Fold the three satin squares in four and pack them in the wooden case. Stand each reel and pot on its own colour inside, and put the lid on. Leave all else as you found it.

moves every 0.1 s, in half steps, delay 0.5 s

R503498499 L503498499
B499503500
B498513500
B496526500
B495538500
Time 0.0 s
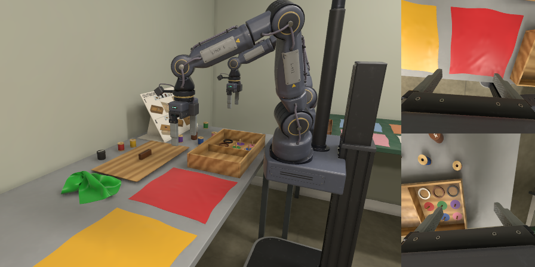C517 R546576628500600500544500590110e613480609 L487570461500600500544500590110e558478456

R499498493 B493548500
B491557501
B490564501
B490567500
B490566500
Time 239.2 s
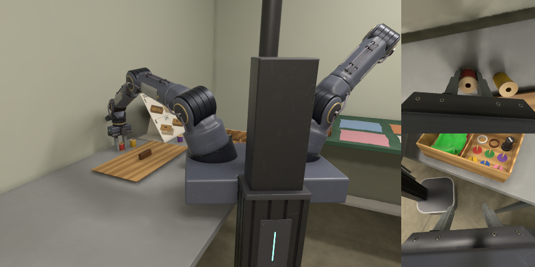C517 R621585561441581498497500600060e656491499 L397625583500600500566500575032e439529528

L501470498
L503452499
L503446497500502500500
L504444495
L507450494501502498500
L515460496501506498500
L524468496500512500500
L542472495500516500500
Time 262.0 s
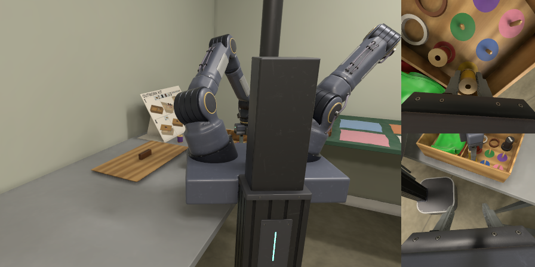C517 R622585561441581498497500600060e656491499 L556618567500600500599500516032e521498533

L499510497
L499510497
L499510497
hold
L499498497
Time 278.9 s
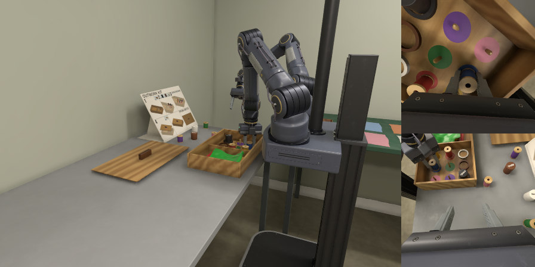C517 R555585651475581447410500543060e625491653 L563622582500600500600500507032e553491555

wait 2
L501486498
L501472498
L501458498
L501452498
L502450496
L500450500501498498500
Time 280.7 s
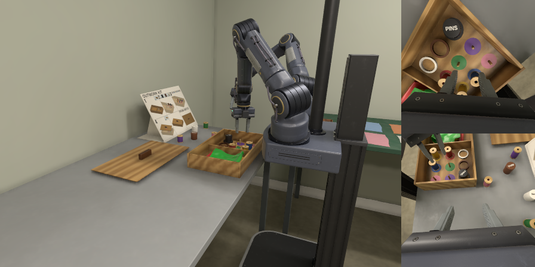C517 R555585651475581447410500543060e625491653 L553603592500600500598500518045e546483543

L442498570502476501500
L448500562502478501500
L456504548502482501500
L466510537502486501500
L473524530500490500500
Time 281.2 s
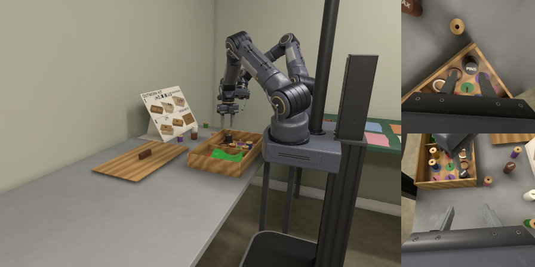C517 R555585651475581447410500543060e626491653 L536603613501600500592499538045e540494551

L478536525500492500500
L484536517501494503500
L490526508
L497514503502498501500
hold
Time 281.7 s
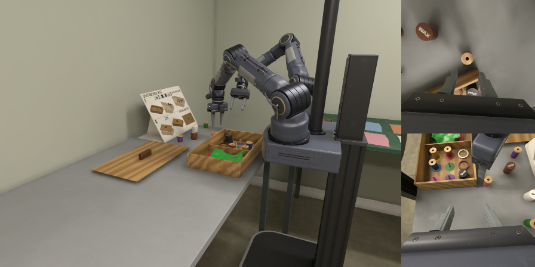C517 R555585651475581447410500543060e626491653 L524604627501600501585499553045e539507559

hold
hold
hold
hold
L501496498
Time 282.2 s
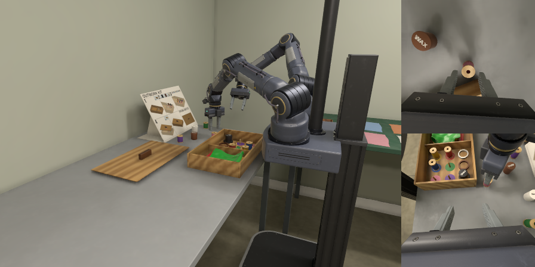C517 R555585651475581447410500543060e626491653 L521612631500600500583500556045e539516563

hold
hold
L501498498
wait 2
L501504498
L501512498
L502522496
L502526496
L502530496
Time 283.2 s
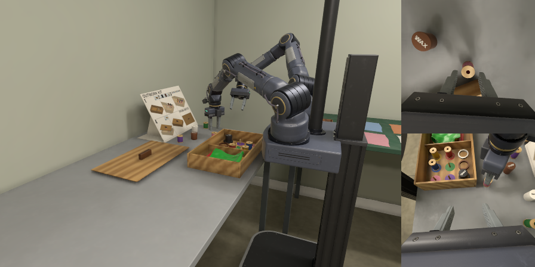C517 R555585651475581447410500543060e626491653 L521611631500600501583499556045e539517563

L501530498500502500500
L501532498
L501528498
L501524498499500502500
L502518496
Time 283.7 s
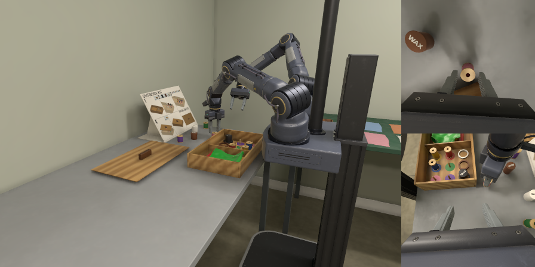C517 R555585651475581447410500543060e626491653 L521616631500600501583500556045e538519564

hold
hold
hold
L501498498500500500494
hold
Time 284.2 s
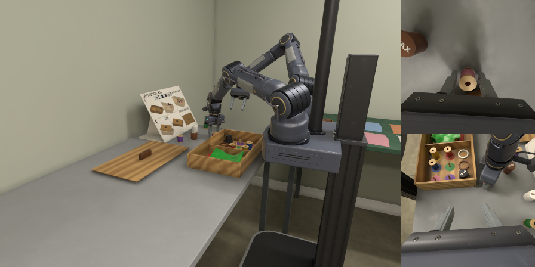C517 R555585651475581447410500543060e626491653 L521624631500600500583500555045e539525566

hold
hold
L501498498500500500494
hold
L502498496500500500494
hold
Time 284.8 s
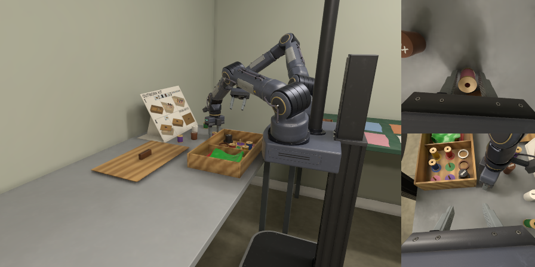C517 R555585651475581447410500543060e626491653 L521624631500600500583500555039e539526566

hold
hold
L499484497
L499468497
L501450498
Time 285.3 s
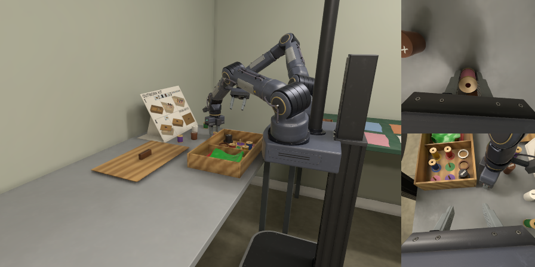C517 R555585651475581447410500543060e626491653 L521624631500600499583500555032e539526566

L503442497503502499500
L503440497
L503444497500502500500
L510448492500506500500
L522452481500510500500
L542460466500514500500e501446474
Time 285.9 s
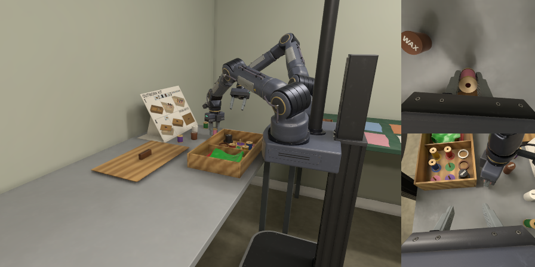C517 R555585651475581447410500543060e626491653 L521617631500600500583500555032e539522565

L560470455500516500500
L572482447500518500500
L576492444498518499500
L580500440498518499500
L584502435500518500500
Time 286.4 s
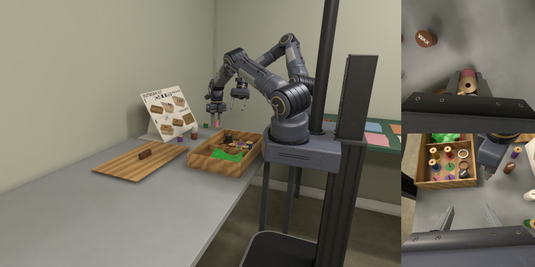C517 R555585651475581447410500543060e626491653 L524604629500600501586500551032e540511561

L587504434500520500500
L586504436500520500500
L579506442498520499500
L572506447498518499500
L559508457501516498500
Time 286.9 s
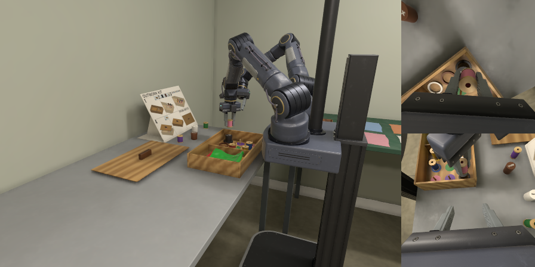C517 R555585651475581447410500543060e626491653 L543602616500600501593500536032e543496554

L545510468501512498500
L532520477
L526530481
L517530488
L510520493
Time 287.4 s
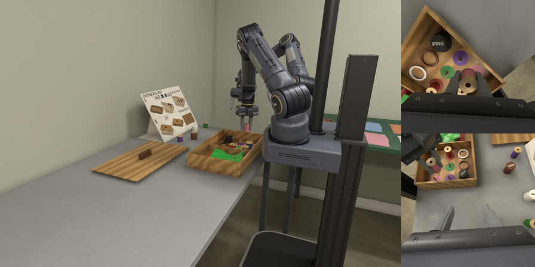C517 R555585651475581447410500543060e625491653 L563603601500600500598500520032e551486550

L504512495
hold
hold
hold
L501500498
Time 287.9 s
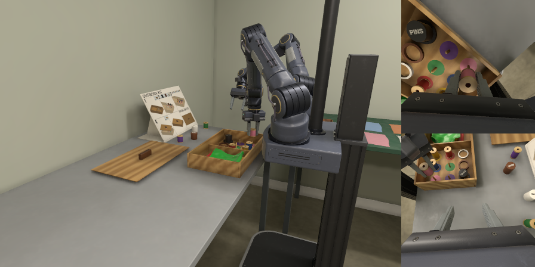C517 R555585651475581447410500543060e625491653 L570609597501600500599499516032e556487553

L502504496
L502510496499502502500
L500510496
L501510498
L501510498
L501510498502500501500
L501510498
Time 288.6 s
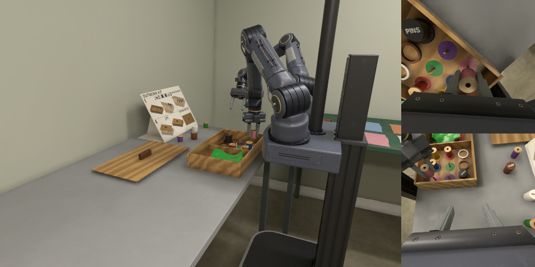C517 R555585651475581447410500543060e625491653 L571611596501600500599499516032e556488554

L500510496
L499510497
L501510498
L501510498
L501508498
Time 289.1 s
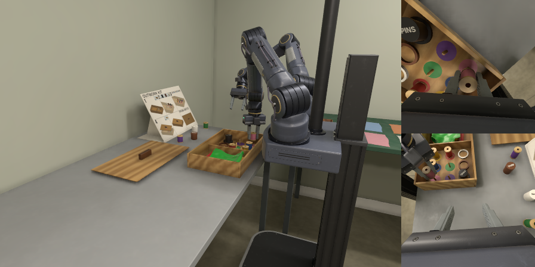C517 R555585651475581447410500543060e625491653 L571614596500600500599500515032e557489556

L502508496
L502510496
L502512496
L500510496
L500510496
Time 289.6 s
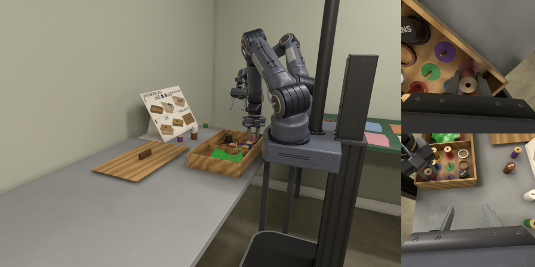C517 R555585651475581447410500543060e625491653 L571617596500600500599500515032e558491558

L500510496
L502510496
L502510496
L502510496
L500508496
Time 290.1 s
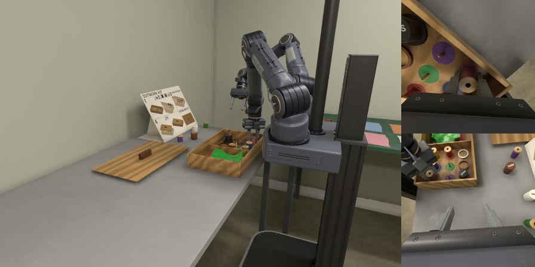C517 R555585651475581447410500543060e625491653 L571620596499600501599500515032e558493559

L501498498
hold
hold
hold
hold
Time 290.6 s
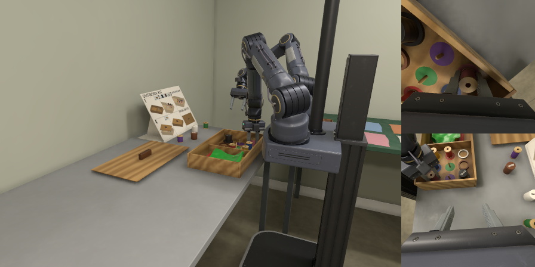C517 R555585651475581447410500543060e625491653 L571622596499600500599500515032e558495561

hold
L502498496500500500512
hold
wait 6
R501498498500504500493 L499488497
R498498499503508499500 L499476497
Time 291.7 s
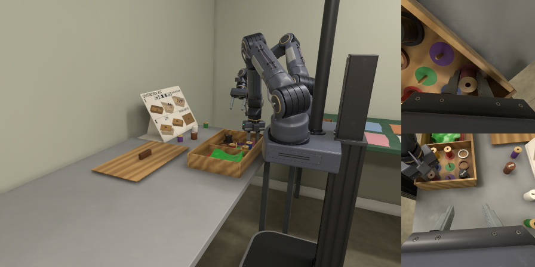C517 R555585651475581447410500543060e625491653 L571622596500600500599500515042e558495561

R496498500505512498500 L501462498
R493498501505514498500 L501454498
R491500505505516498496 L500448500
R490500507503518497500 L498450499
R484500510507522494500 L487454494
R480500515510526493500 L475454488500504500500
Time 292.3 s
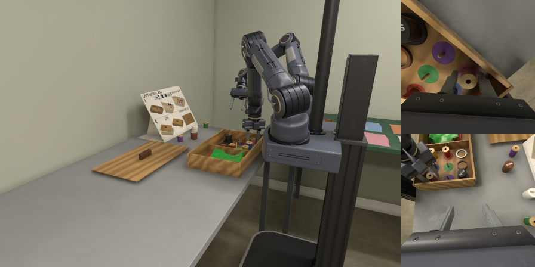C517 R554585651473582449411500546060e626491653 L570619596500600500599500515044e558493559

R475502517510528492500 L454456481500506500500
R472504523510530492500 L436460476500506500500
R470504524509530491500 L427474471498508499500
R471504524507530490500 L427486471500510500500
R471506524505530489500 L424492470500512500500
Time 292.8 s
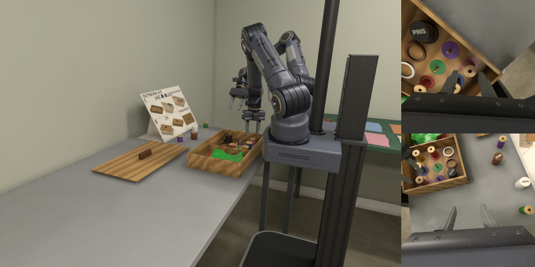C517 R551586654468585458420500560049e625488651 L569607596500600500599500515044e556486552

R469506525503532488500 L418494467500512500500
R469508525503530488500 L411494464500512500500
R469510525503530488500 L407496462500512500500
R468512527503530488500 L402496460499514502500
R468510527503530488500 L402496460499514502500
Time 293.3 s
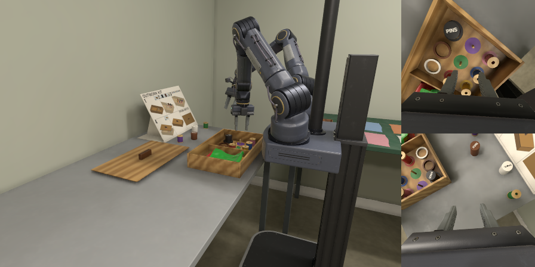C517 R544587660467590473439502579049e619486649 L552600590500600500600500507044e546481540

R468512527503530488500 L398496458500512500500
R469512525503530488500 L396496457500512500500
R469514525503530488500 L395496457501512503500
R468514527504530486500 L395496457501512503500
R469516525504530486500 L396498457500512500500
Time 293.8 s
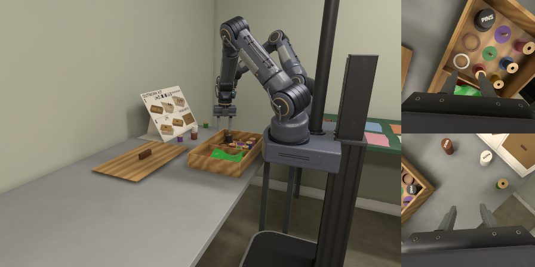C517 R535590668471594483463505593049e609487648 L528599581500600500600500495044e533483528

R470516524503530488500 L396498459500514500500
R471516524503530488500 L399498461500514500500
R474514523503530488500 L403498462499512502500
R476516520503532488500 L407498467499512502500
R478516519503530488500 L413498469500514500500
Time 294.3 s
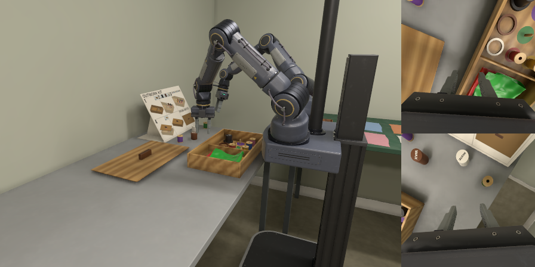C517 R526594675479597492490505599049e596491647 L501598570500600500599500484044e522487516

R482516516503530488500 L418498474502514501500
R483514514503528488500 L423500476501512503500
R483516512501526492500 L430500479499510502500
R483516512500522496500 L433500483500508500500
R486518511499518497500 L437502484500506500500
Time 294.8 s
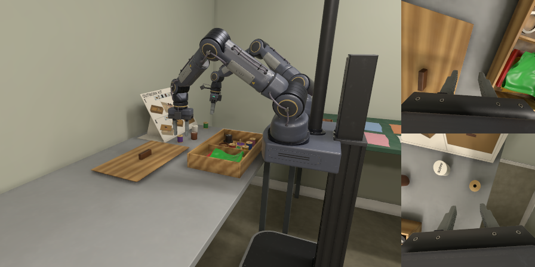C517 R519599681488599499518503598049e583498645 L475598561500600500596500473044e514495508

R487518509499516497500 L440504486499506502500
R488518508499518497500 L445506486499506502500
R490518507499518497500 L445508486502506501500
R490520507499518497500 L446510489502506501500
R491520505499516497500 L451510491499506502500
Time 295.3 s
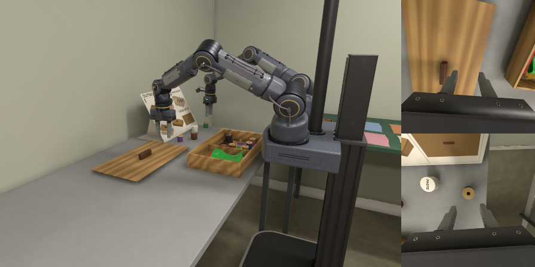C517 R514603685496600502540500592049e573507643 L455598555501600500593500463044e508504506

R494516504498514499500 L462508496499506502500
R497510501498510499500 L475504497
L488500497
hold
hold
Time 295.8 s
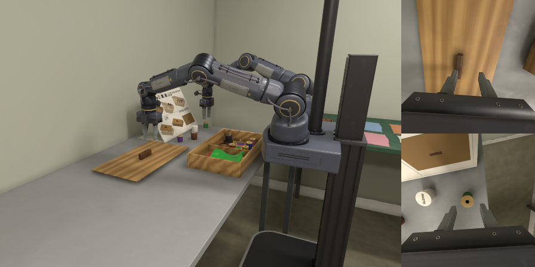C517 R511609687499600501554500584049e569516643 L441601552500600500591500458044e503516509

hold
hold
L503500499
L504500500
hold
hold
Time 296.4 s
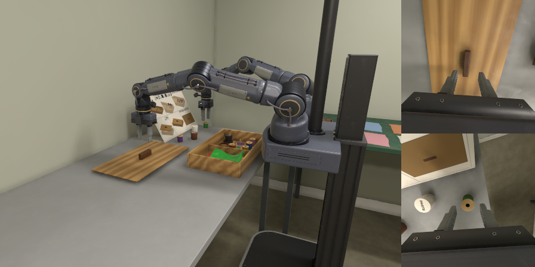C517 R510611688500600500559500581049e567521643 L436602552500600500590500456044e502523513

hold
R503506499
R503514499
R503522499
R501526498
R501530498
R503532497
R503532499502502501500
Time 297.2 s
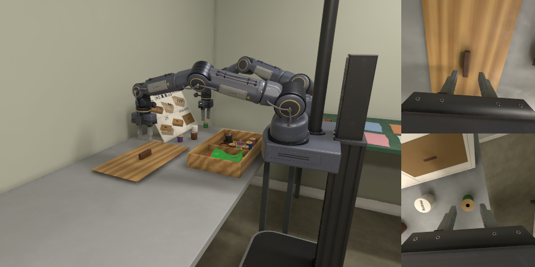C517 R510611688500600500559500581049e567521643 L436602552500600500590500456044e502523513

R503530497
R503524499
R503516499
hold
R501500498
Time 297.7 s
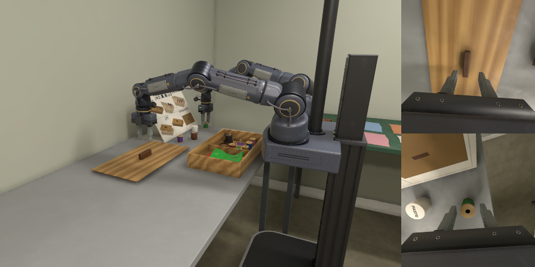C517 R510619688500600500559500581049e566526644 L436602552500600500590500457044e502523513

hold
hold
R503498497500500500494
hold
hold
